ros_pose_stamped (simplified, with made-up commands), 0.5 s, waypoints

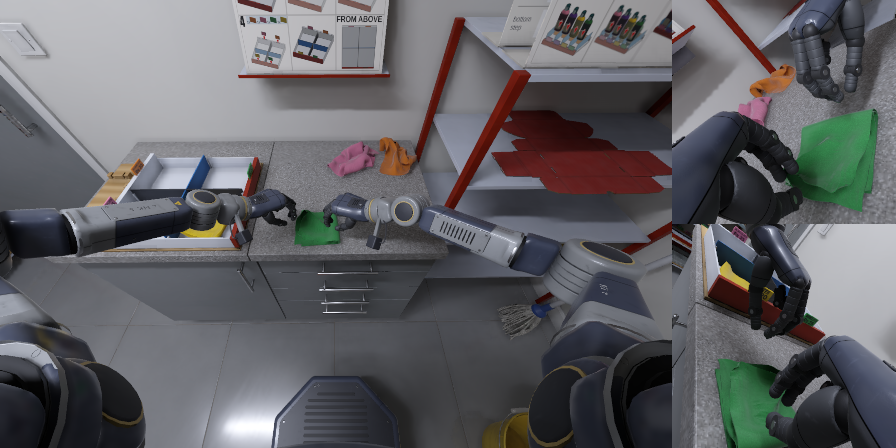R 538 6 79, 18 33 -93, 44 82 38, 12, tips 15 33 124, 23 60 125, 6 60 125, -10 40 66, -22 39 59. L 557 140 80, 22 -26 -94, -60 72 -34, 11, tips 15 -34 125, 23 -60 125, 6 -60 125, -10 -40 66, -22 -39 60. Base. Head 0 52. Camera 109 0 634, 61 0 -79, 0 -100 0
right_pose: {position: {x: 0.5380, y: 0.0055, z: 0.0790}, orientation: {x: 0.239, y: 0.952, z: 0.185, w: 0.048}}
right_gripper: {position: 0.0119}
right_thumb: {thumb_x: 0.0150, thumb_y: 0.0333, thumb_z: 0.1239}
right_index: {index_x: 0.0234, index_y: 0.0600, index_z: 0.1252}
right_middle: {middle_x: 0.0063, middle_y: 0.0603, middle_z: 0.1252}
right_ring: {ring_x: -0.0101, ring_y: 0.0403, ring_z: 0.0658}
right_little: {little_x: -0.0215, little_y: 0.0392, little_z: 0.0594}
left_pose: {position: {x: 0.5573, y: 0.1404, z: 0.0804}, orientation: {x: -0.336, y: 0.926, z: -0.163, w: 0.058}}
left_gripper: {position: 0.0114}
left_thumb: {thumb_x: 0.0152, thumb_y: -0.0336, thumb_z: 0.1245}
left_index: {index_x: 0.0234, index_y: -0.0601, index_z: 0.1250}
left_middle: {middle_x: 0.0064, middle_y: -0.0601, middle_z: 0.1249}
left_ring: {ring_x: -0.0100, ring_y: -0.0403, ring_z: 0.0663}
left_little: {little_x: -0.0216, little_y: -0.0391, little_z: 0.0599}
base: {forward: 0.0000, left: 0.0000, turn_left: 0.000}
head: {pan: 0.000, tilt: 0.908}

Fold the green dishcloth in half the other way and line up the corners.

right_pose: {position: {x: 0.5395, y: -0.0091, z: 0.0788}, orientation: {x: 0.239, y: 0.952, z: 0.185, w: 0.048}}
right_gripper: {position: 0.0027}
right_thumb: {thumb_x: 0.0155, thumb_y: 0.0383, thumb_z: 0.1229}
right_index: {index_x: 0.0234, index_y: 0.0580, index_z: 0.1247}
right_middle: {middle_x: 0.0063, middle_y: 0.0578, middle_z: 0.1243}
right_ring: {ring_x: -0.0106, ring_y: 0.0405, ring_z: 0.0659}
right_little: {little_x: -0.0212, little_y: 0.0392, little_z: 0.0592}
left_pose: {position: {x: 0.5618, y: 0.1320, z: 0.0681}, orientation: {x: -0.258, y: 0.956, z: -0.135, w: 0.040}}
left_gripper: {position: 0.0170}
left_thumb: {thumb_x: 0.0152, thumb_y: -0.0303, thumb_z: 0.1245}
left_index: {index_x: 0.0234, index_y: -0.0632, index_z: 0.1250}
left_middle: {middle_x: 0.0065, middle_y: -0.0632, middle_z: 0.1249}
left_ring: {ring_x: -0.0100, ring_y: -0.0407, ring_z: 0.0665}
left_little: {little_x: -0.0211, little_y: -0.0392, little_z: 0.0595}
base: {forward: -0.0008, left: -0.0004, turn_left: 0.000}
